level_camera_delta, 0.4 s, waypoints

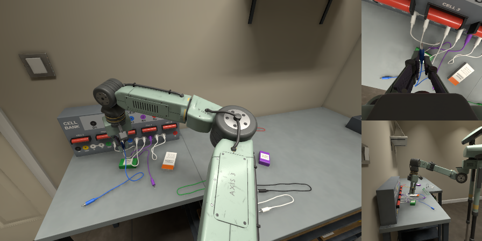R -236 410 468, -10 98 16, 85 0 52, 10. Base. Camera 519, 0 53 85, 100 0 0

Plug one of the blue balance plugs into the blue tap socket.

R510549528502532500491
